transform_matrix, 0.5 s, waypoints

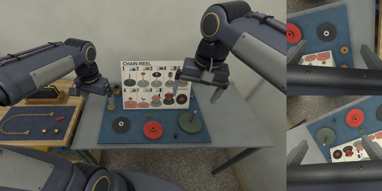R 376 -48 398, 0 0 -100, 0 100 0, 110. L 332 299 296, 0 0 -100, 0 100 0, 110. Base. Camera 49 24 728, 63 19 -75, 29 -96 0
right matrix: -1.000 0.000 -0.004 0.376 0.000 1.000 -0.001 -0.048 0.004 -0.001 -1.000 0.398; gripper: 0.110
left matrix: -1.000 0.000 -0.003 0.332 0.000 1.000 -0.001 0.299 0.003 -0.001 -1.000 0.296; gripper: 0.110
base: 0.000 0.000 0.000

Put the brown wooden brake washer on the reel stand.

right matrix: -1.000 0.000 -0.001 0.375 0.000 1.000 0.000 -0.049 0.001 0.000 -1.000 0.398
left matrix: -1.000 0.000 -0.001 0.331 0.000 1.000 -0.001 0.298 0.001 -0.001 -1.000 0.296
base: 0.070 -0.016 0.043
